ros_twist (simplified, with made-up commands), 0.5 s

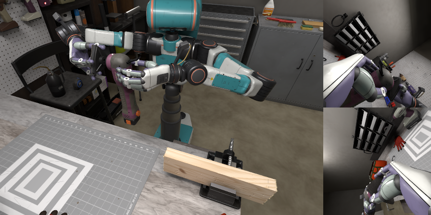R 576 -96 376, 6 98 19, 84 5 -55, 26, tips 6 17 127, 24 81 124, 6 37 104, -24 93 120, -34 110 93. L 573 9 352, -5 -100 8, -100 5 0, 51, tips 14 -15 122, 20 -81 123, 3 -82 123, -13 -82 120, -29 -77 107. Camera 1033 293 634, -72 -26 -64, -35 94 1

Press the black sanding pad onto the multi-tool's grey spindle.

right_twist: {linear: {x: 0.002, y: 0.034, z: 0.000}, angular: {x: 0.00, y: 0.00, z: 0.00}}
right_gripper: {position: 0.012}
right_thumb: {thumb_x: 0.000, thumb_y: 0.000, thumb_z: 0.000}
right_index: {index_x: 0.000, index_y: 0.000, index_z: 0.000}
right_middle: {middle_x: 0.000, middle_y: 0.000, middle_z: 0.000}
right_ring: {ring_x: 0.000, ring_y: 0.000, ring_z: 0.000}
right_little: {little_x: 0.000, little_y: 0.000, little_z: 0.000}
left_twist: {linear: {x: 0.002, y: 0.000, z: 0.000}, angular: {x: 0.00, y: 0.00, z: 0.00}}
left_gripper: {position: 0.037}
left_thumb: {thumb_x: 0.000, thumb_y: 0.000, thumb_z: 0.000}
left_index: {index_x: 0.000, index_y: 0.000, index_z: 0.000}
left_middle: {middle_x: 0.000, middle_y: 0.000, middle_z: 0.000}
left_ring: {ring_x: 0.000, ring_y: 0.000, ring_z: 0.000}
left_little: {little_x: 0.000, little_y: 0.000, little_z: 0.000}
